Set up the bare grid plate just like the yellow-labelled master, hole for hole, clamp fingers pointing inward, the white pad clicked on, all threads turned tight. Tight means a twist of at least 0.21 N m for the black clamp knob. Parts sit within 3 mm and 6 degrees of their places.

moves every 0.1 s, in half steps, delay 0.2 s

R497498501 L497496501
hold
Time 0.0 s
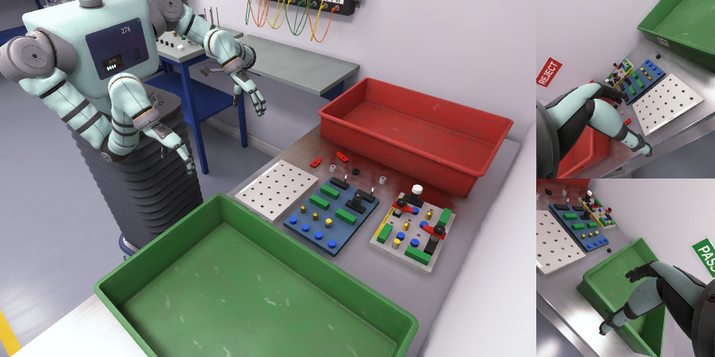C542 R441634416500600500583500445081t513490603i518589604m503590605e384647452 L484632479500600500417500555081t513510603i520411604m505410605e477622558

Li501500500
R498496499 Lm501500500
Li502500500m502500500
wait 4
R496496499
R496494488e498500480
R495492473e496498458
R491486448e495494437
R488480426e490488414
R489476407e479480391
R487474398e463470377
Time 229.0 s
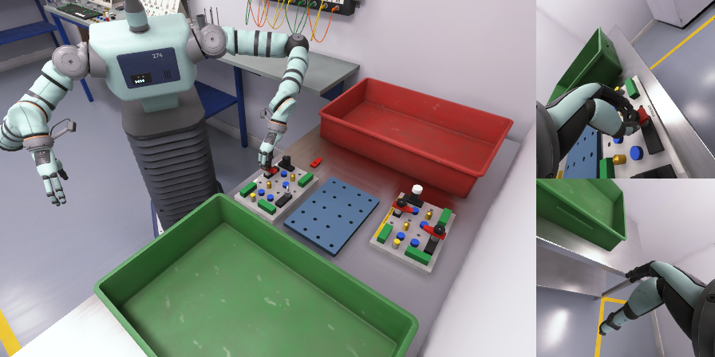C542 R362651411500600500533500406081t513490603i518589604m503590605e297643465 L498679468502600501556499583020t513477604i520444605m506444605e526613555

L497496501501600503500
L497496501501584503500
L497496501500562500500t501491498i500505499m500505499
L497496503501540498500t500498500i500501500m500501500
L497498503501518498500t500501500i500499500m500499500
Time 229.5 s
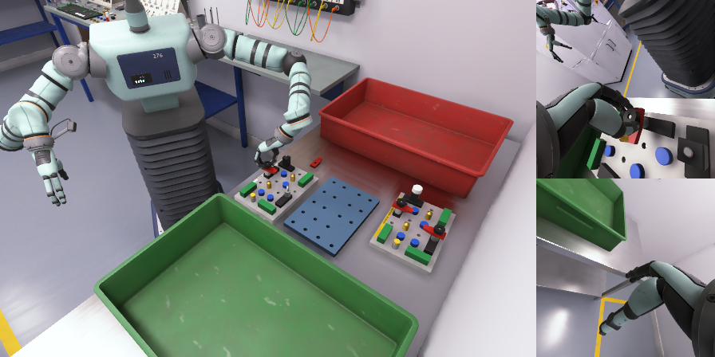C542 R362651411500600500533500406081t513490603i518589604m503590605e297643465 L498679468499600499600501509020t514477604i520444605m506445605e523623540

L499498502503496499500t500501500i500498500m500498500
L499498502502470501500t500501500i500497500m500497500
L499498504500442500500t500502500i500497500m500497500e512486543
L499498504500420500500t499505500i500496500m500495500
L499496504500404500500t499505500
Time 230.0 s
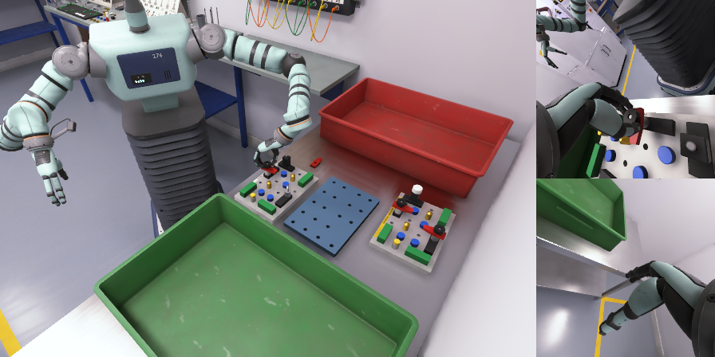C542 R362651411500600500533500406081t513490603i518589604m503590605e297643465 L498680468500600500599500513026t514480605i520441606m506442606e522624538

L499496502498396499500t499503500
L501496503498398499500i500499500
L499496502497402501500
L497496501497408501500
L494496500497412501500e499520510
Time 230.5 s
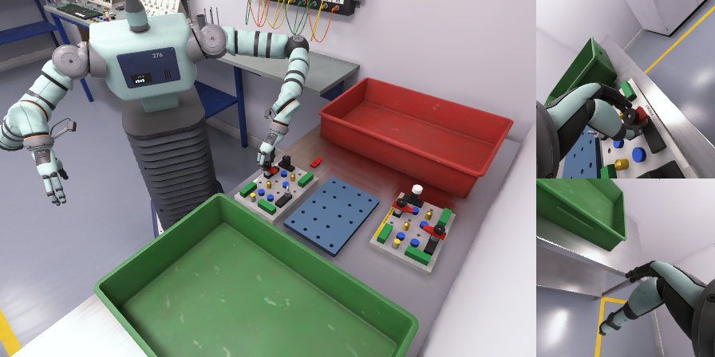C542 R362650411500600500533500406081t513490603i518589604m503590605e297643465 L498680468501600501551498586034t513484605i520438606m506438606e526614554

L496498501498406499500
L500496500498396499500
L502494501498392499500
L500494500499392497500
L500494500499404496500t500494500i500506500m500506500
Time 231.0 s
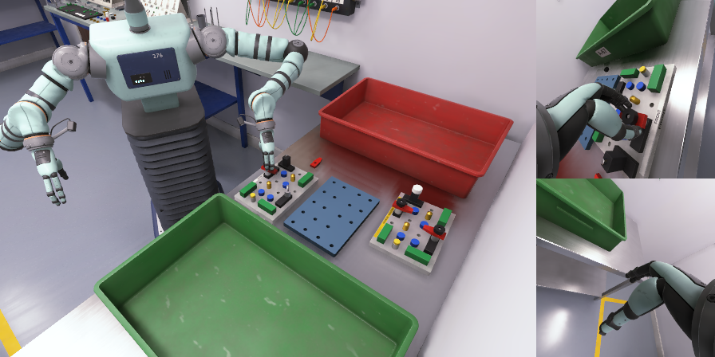C542 R362650411500600500533500406081t513490603i518589604m503590605e297643465 L498680468499600501463499593034t512485605i520438606m506438606e526619555

L498494499499420496500
L498496499499442496500t500494500i500506500m500506500
L500496500499464497500t500495500i500506500m500506500
L499496502501482498500t500499500i500506500m500501500
L499498502501492498500t501497499i500502499m500503499
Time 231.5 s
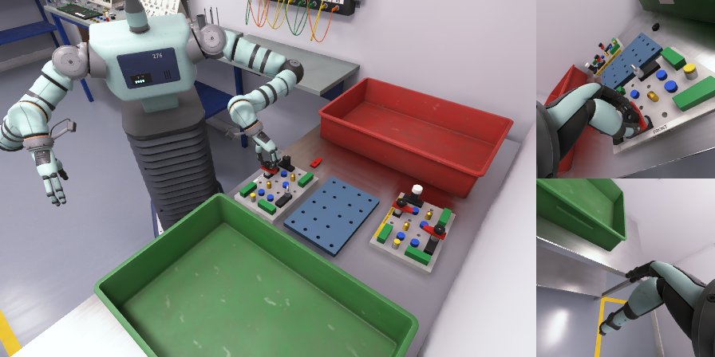C542 R362651411500600500533500406081t513490603i518589604m503590605e297643464 L498680468500600499411500545024t512480605i520444606m506443606e521631541

Lt501490497i499504498m499505497
Lt502484496i499506498m499508497
Lt502487497i499505499m499506498
L499496502500506500500m500506498
L499496502500518500500t501489497
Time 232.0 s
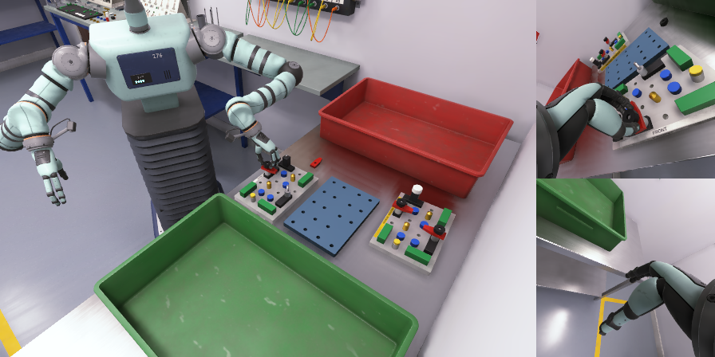C542 R362651411500600500533500406081t513490603i518589604m503590605e297643465 L498680468500600500408501539020t512478604i520445605m505445605e520632538

L499496504500538500500i499506498
L499498504500562500500
L499498502500582500500t500488497
L499498502500600500500t500486496i499507498m500507497
L499498504499608502500t500485496m500508497
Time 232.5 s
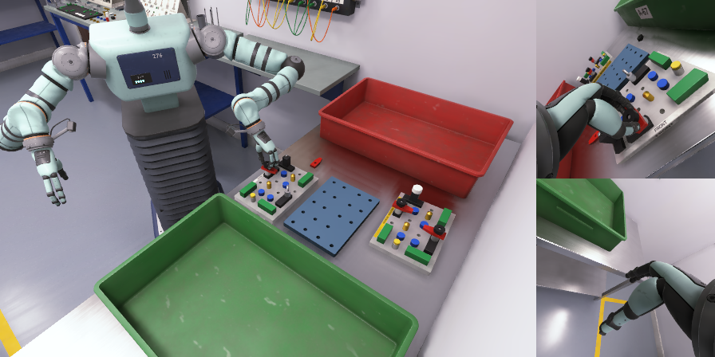C542 R362651411500600500533500406081t513490603i518589604m503590605e297643465 L498680468500600500428500570020t513478604i520445605m505444605e522629545

L499498504501608503500t501484496i499508498
L501498503499604502500
L501498503499598502500
L502496501499594502500
L502498501499598502500
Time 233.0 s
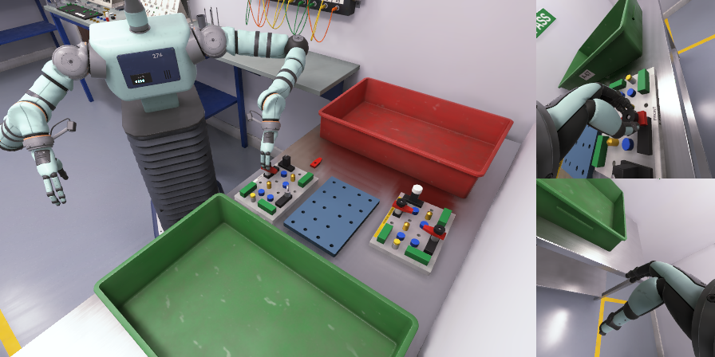C542 R362651411500600500533500406081t513490603i518589604m503590605e297643465 L498680468501600501518499598020t513477604i520446605m506444605e526615557

L500496500499606502500
L499496502499608502500
L497496501499604502500
L497496501501588503500
L498496499502570501500t500488497i499506498m499506498
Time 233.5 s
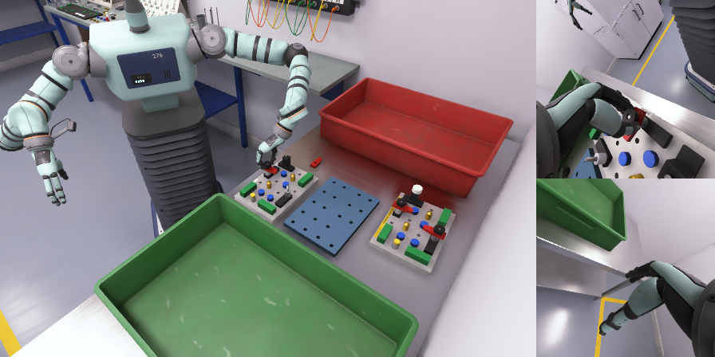C542 R362650411500600500533500406081t513490603i518589604m503590605e297643465 L498680468501600500591499542020t513477605i521445605m506444605e525619548

L497496501500548500500t500496499i500502499m500502499
L497496501500526500500t500501500i500499500m500499500
L497496501501500498500t500501500i500499500m500498500
L497496501501478498500t500501500i500498500m500498500
L499498502500452500500t500502500i500497500m500497500
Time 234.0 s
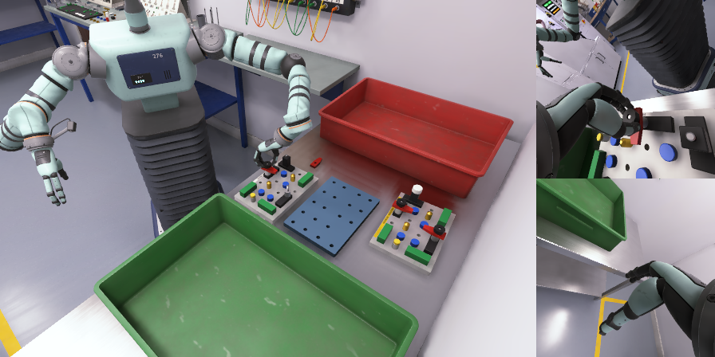C542 R362650411500600500533500406081t513490603i518589604m503590605e297643465 L498680468500600499600500497023t514479605i521444605m506443606e522624536

L499498502500426500500t500505500i500494500m500495500
L499496504500406500500t499505500
L499496504499396502500t499503500i499496500e513458564
L499496502497398501500
L499498502498402499500
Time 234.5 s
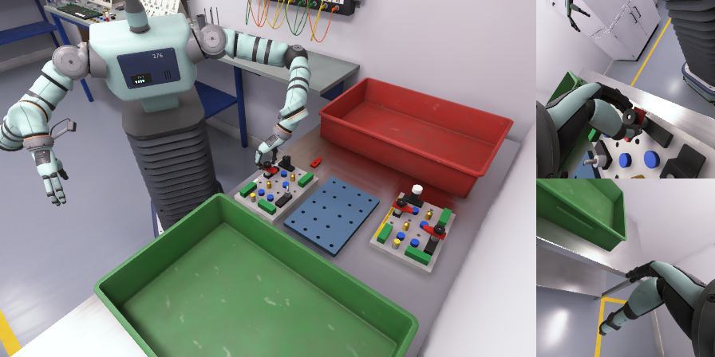C542 R362650411500600500533500406081t513490603i518589604m503590605e297643465 L498680468501600501582499557033t513484605i521439605m506438606e525621548

L497498503498406499500
L495496502497408501500e499514515
L497496501497406501500
L500496500498396499500
L501494498498390499500
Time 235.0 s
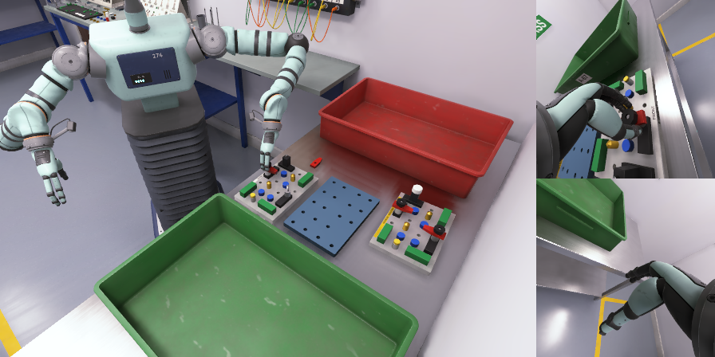C542 R362651411500600500533500406081t513490603i518589604m503590605e297643465 L498680469500600502506498600034t513484605i520437605m506438606e526613557

L501494498497392497500
L500494500499402496500t500493500i500505500m500505500
L498496499499418496500
L498496499499438497500t500493500i500505500m500506500
L499496502501460498500t500494500i500505500m500506500
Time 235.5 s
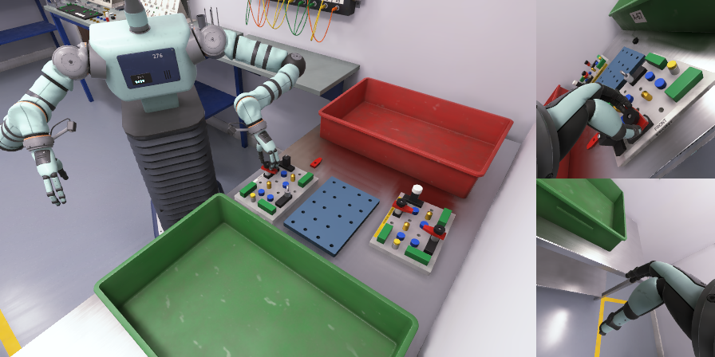C542 R362651411500600500533500406081t513490603i518589604m503590605e297643464 L498680468499600500422499563029t513482605i520439605m506440606e523627547

L499496502501478498500t500499500i500505500m500501500
L499496502501490498500t500498499i500501500m500502499
Lt501491498i499503499m499505498
Lt502484495i499505498m499508497
L499496502t502484495i499506498
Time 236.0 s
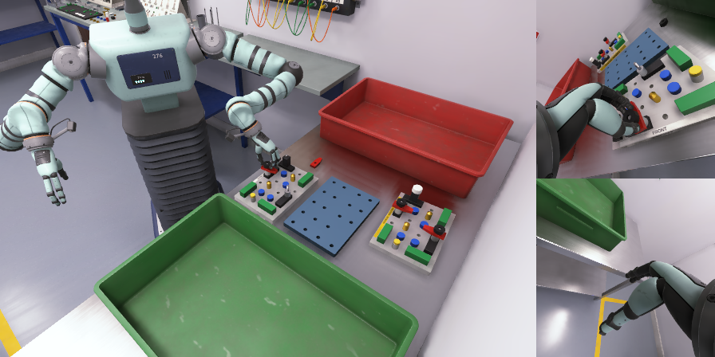C542 R362650411500600500533500406081t513490603i518589604m503590605e297643464 L498680468500600499408500540023t512479605i520444606m506443606e520632539

Lt502485496i499507498m500509497
Lt501494499i500503500m500504499
Lt500501500i500500501m501500500
Lt500502500i500499500m500499500
Lt500502500i500498500m500498500
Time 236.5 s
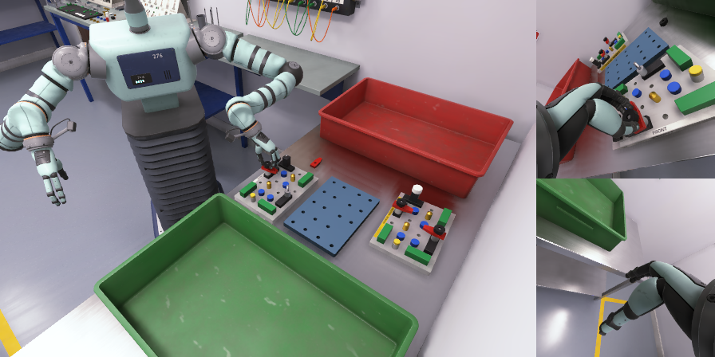C542 R362651411500600500533500406081t513490603i518589604m503590605e297643464 L498680468500600500408500540021t512477605i520444606m505443606e520632538

Lt500502500i500497499m499498500
Lt500502500m500498500
Lt500502500
Lt500501500i500501500m500501499
L499496502t500503500i500497500m500498499
L499492502
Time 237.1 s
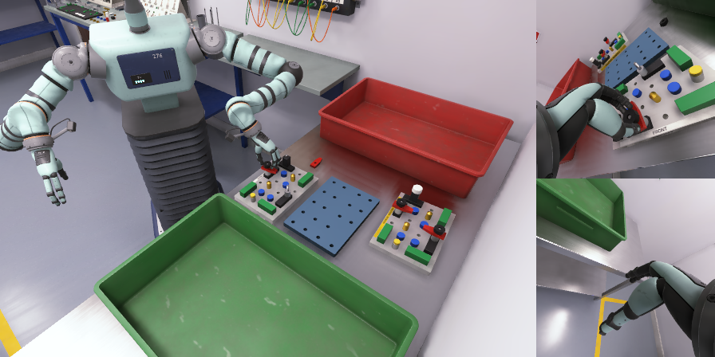C542 R362651411500600500533500406081t513490603i518589604m503590605e297643464 L498679468500600500408500540028t512481605i520440605m505440606e520632538

L499488502t501503500
L499484504
L499478502498502499500
L502472501500508500500t500499500
L502472501500518500500t500496499i500501500m500501500
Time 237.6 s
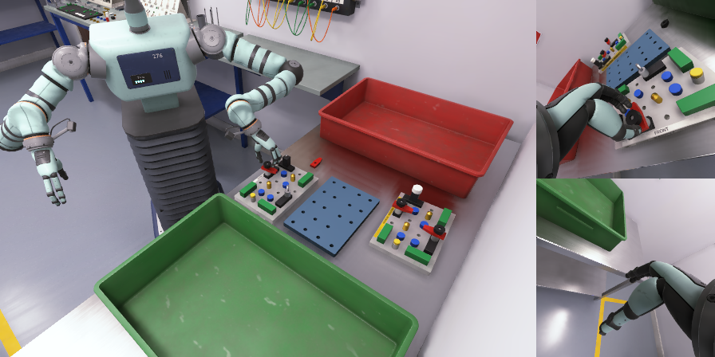C542 R362651411500600500533500406081t513490603i518589604m503590605e297643464 L498677468500600499408500540033t513484605i520438605m505438605e521631538

L504476499500530500500t500491498i499503499m500504499
L506482500500542500500t500497500i500501500m500501500
L507488498500552500500t500493499i499503500m500503499
L507490498500558500500t500504501i500500501m500499501
L507492498500560500500
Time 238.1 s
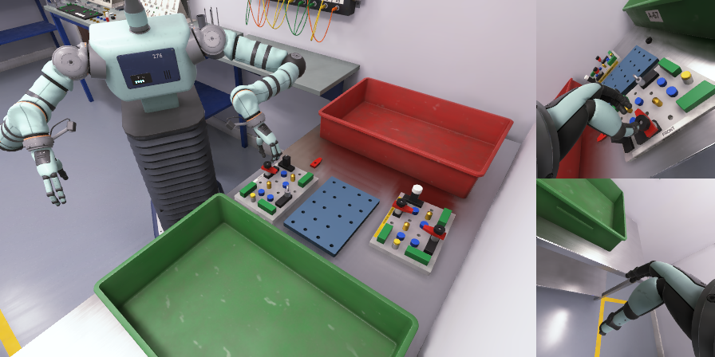C542 R362651411500600500533500406081t513490603i518589604m503590605e297643464 L499672467500600500422500563026t513478604i520439605m505440605e523626544

L508494496499560502500
L510496497499560502500
L510496497497560501500
L507498498497558501500
L507500498500558500500
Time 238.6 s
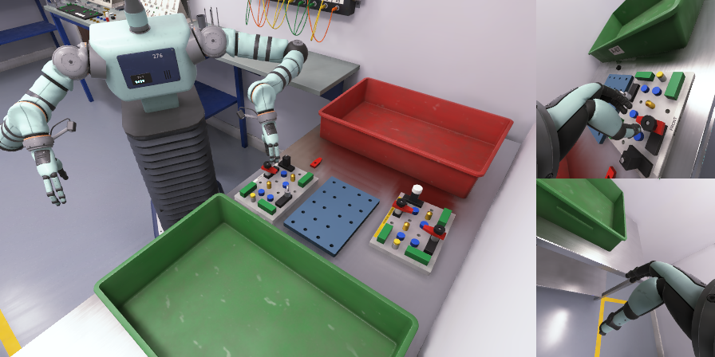C542 R362651411500600500533500406081t513490603i518589604m503590605e297643465 L501671466500600500469500595029t513481604i520439606m505439606e526619555

L510502497500560500500
L510504497500558500500
L507506498500554500500
L505510498499548502500
L505514498500538500500
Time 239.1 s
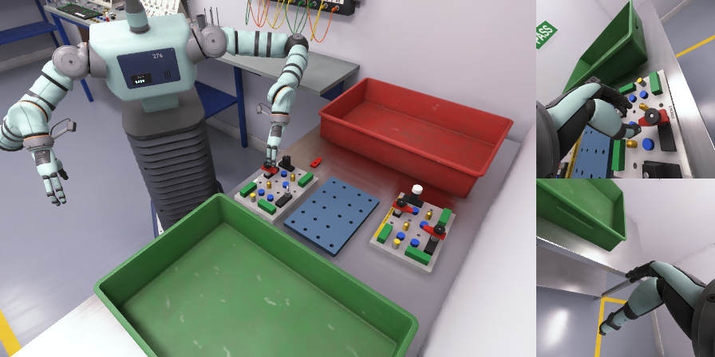C542 R362651411500600500533500406081t513490603i518589604m503590605e297643464 L504672465500600500523500597030t513481604i520439606m505439606e526615558

L502516501498526499500
L499514502500516500500
L499510502500508500500
hold
L499500502
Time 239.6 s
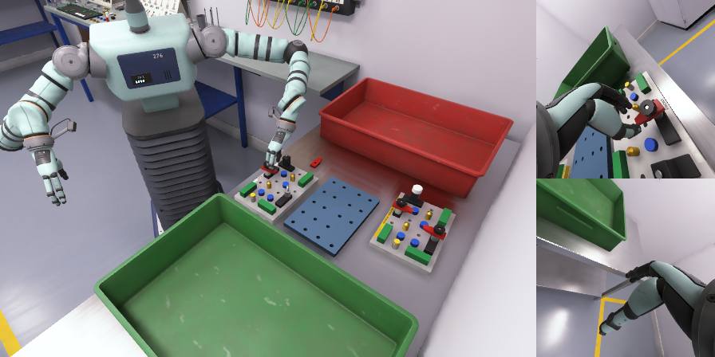C542 R362650411500600500533500406081t513490603i518589604m503590605e297643464 L505677465500600500548500588030t513481604i520439606m505439606e526619556

L499498502501500498500
hold
hold
L497508501
L496520499
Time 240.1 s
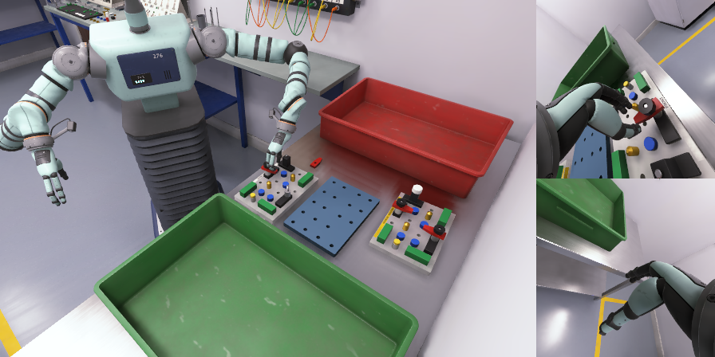C542 R362650411500600500533500406081t513490603i518589604m503590605e297643464 L505677465500600500549500587030t513481604i520439606m505439606e525620555

L498522499
L499518502500500500500
L499512502
L499506502
hold
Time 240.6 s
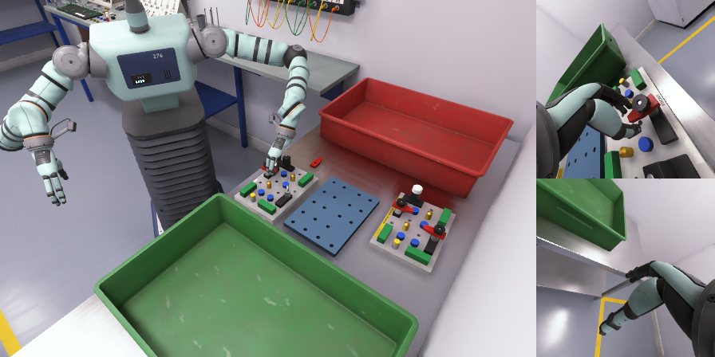C542 R362651411500600500533500406081t513490603i518589604m503590605e297643464 L505682464500600500549500587030t513481604i520439606m505439606e525623555

hold
Lt500497500i500504500m500503500
Lt500495500i500506500m500506500
Lt500495500i500506500
Lt500495500i500506500m500506500
Lt500496500i500506500m500506500
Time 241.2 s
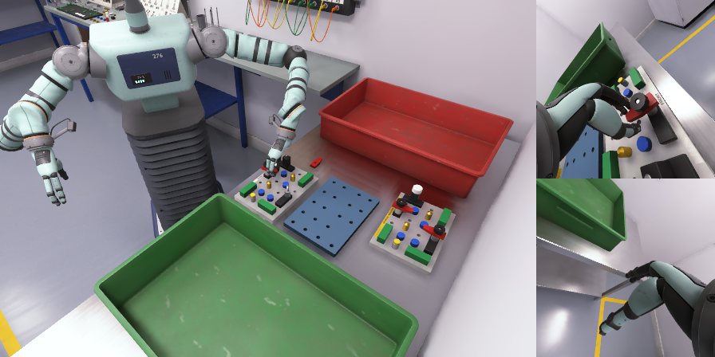C542 R362650411500600500533500406081t513490603i518589604m503590605e297643464 L505683464500600500549500587025t513479604i520442606m505442606e525624555

Lt500496500i500506500m500506500
Lt500496500i500502500m500506500
Lt500501500i500501499m500506500
hold
Lt500494498i499506498m500502498
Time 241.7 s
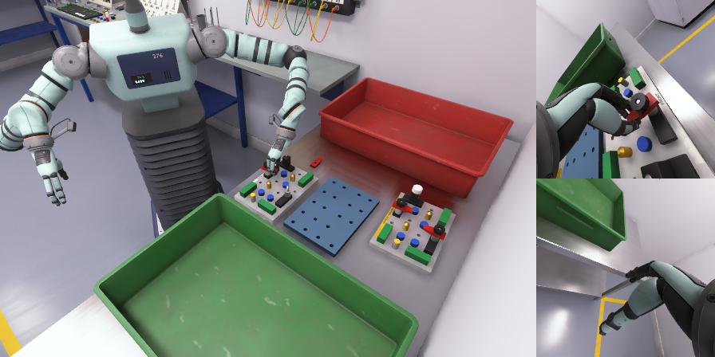C542 R362651411500600500533500406081t513490603i518589604m503590605e297643464 L505683464500600500549500587013t513475605i520448606m505450606e525624555

Lt501488497i499507499m500502498
Lt501485496i499508499m500502498
Li499507498m500504498
hold
Li499508497
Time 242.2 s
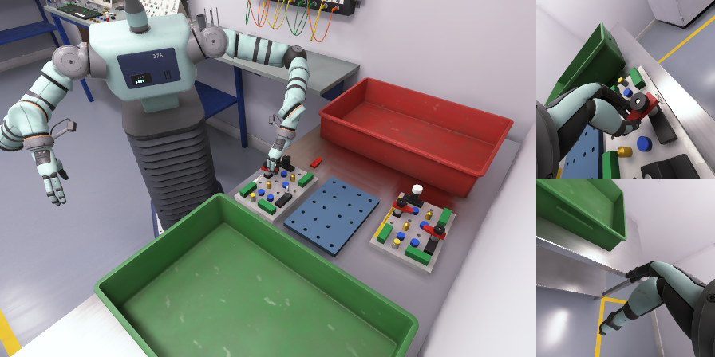C542 R362651411500600500533500406081t513490603i518589604m503590605e297643464 L505683464500600500549500587011t513474605i520449606m506452605e525624555

hold
hold
L496498501500510500500
L496498499500520500500
L496498499500522500500
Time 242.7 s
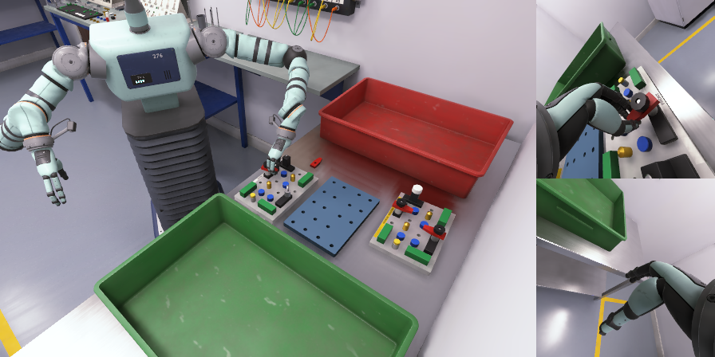C542 R362651411500600500533500406081t513490603i518589604m503590605e297643464 L505683464500600500549500587011t513474605i521449606m506452605e525624555

L494498498500518500500
L496498499500512500500
L497496501500506500500
hold
hold
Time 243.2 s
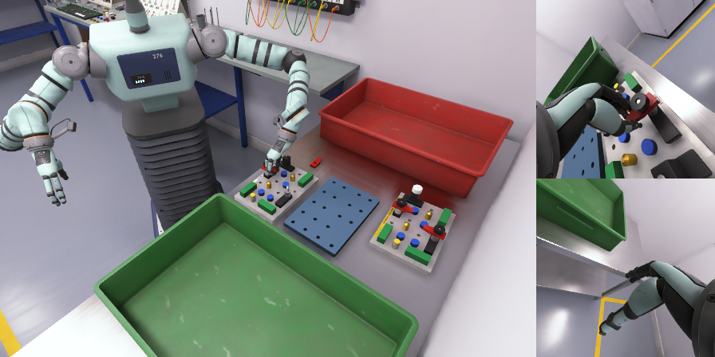C542 R362651411500600500533500406081t513490603i518589604m503590605e297643464 L504683463500600500562500578011t512474605i521450606m506452605e524626552

L499498502
hold
hold
L499498502500502500500t502491497i499506498m499503498
Lt501497499i500502499m500501499
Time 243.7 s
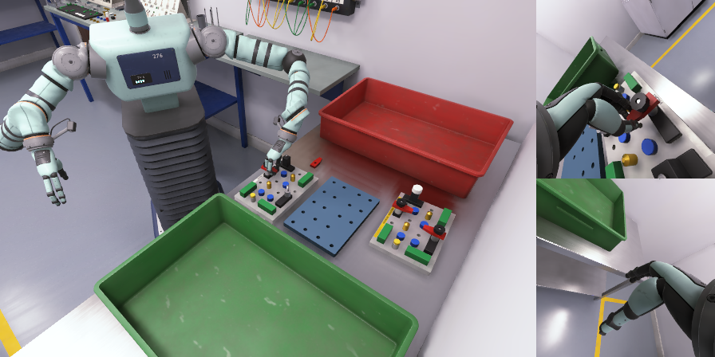C542 R362651411500600500533500406081t513490603i518589604m503590605e297643465 L504683463500600500563500578011t513474605i521449606m506452605e524626551

Lt500501500i500499500m500499500
Lt500501500i500499500
Lt500502500i500498500m500498500
Lt500502500i500498500m500497500
Lt500505500i500493500m500492500
Li499494500m500492500
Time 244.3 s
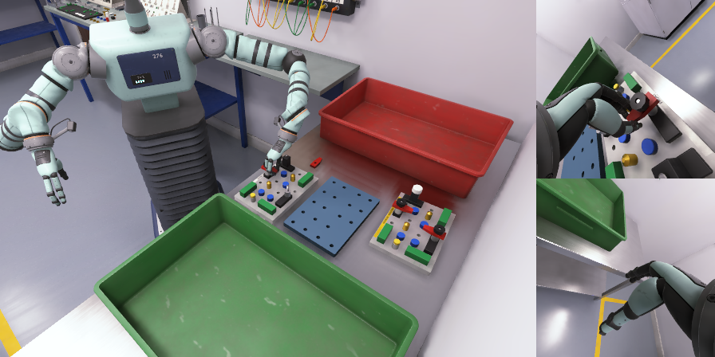C542 R362650411500600500533500406081t513490603i518589604m503590605e297643464 L504683463500600500563500578014t513476605i521447606m506451605e524626551

Lt500502500
Li499499499
Lt500501500i500499499m500498500
L497494501500498500500t500502500i500498500m500497500
L497490501i500498500
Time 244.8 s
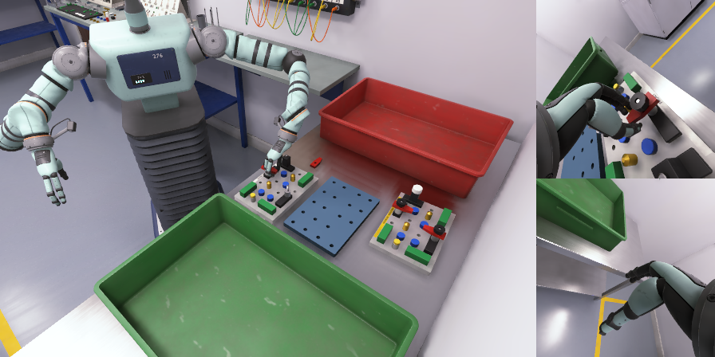C542 R362650411500600500533500406081t513490603i518589604m503590605e297643464 L504683463500600500563500577026t513480605i520442605m506442605e524626551

L499486502
L499480502
L499470504
L499464504498498499500t500502500i500498500m500497500
L497466503498486499500t500503500i500497500
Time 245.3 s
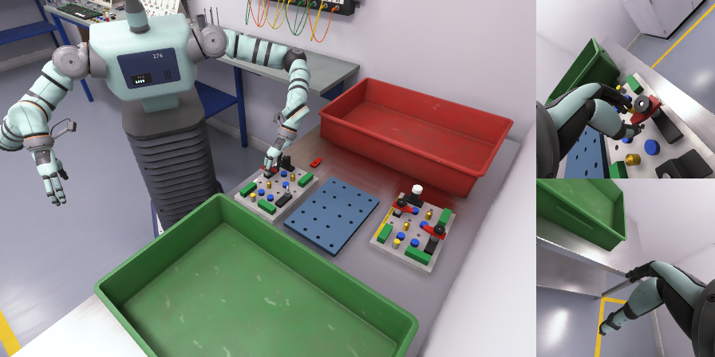C542 R362651411500600500533500406081t513490603i518589604m503590605e297643464 L504680463500600500562500578030t512482605i520440605m506440605e524625552

L497472503500474500500
L496478505500460500500
L494484506500450500500
L491488507500446500500
L491490507500442500500
